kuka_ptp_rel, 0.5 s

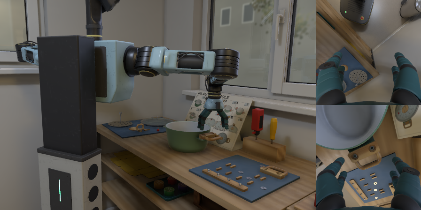R joints 67 90 -81 113 -95 77 -102, 382 -417 153, 0 0 -100, 59 -81 0, 106, tips 19 -61 131, 19 61 131, -19 61 131, -19 -61 131. L joints 135 80 -124 132 -77 93 158, 349 287 289, -1 0 -100, -30 95 0, 112, tips 19 66 131, 19 -66 131, -19 -66 131, -19 66 131. Torso joints 741. Base. Camera -799 -678 446, 89 42 -16, 42 -91 1

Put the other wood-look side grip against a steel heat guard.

R: PTP_REL {A1 -2.69, A2 4.91, A3 0.36, A4 -4.34, A5 2.45, A6 -2.91, A7 31.71}
R: GRIP(105.2)
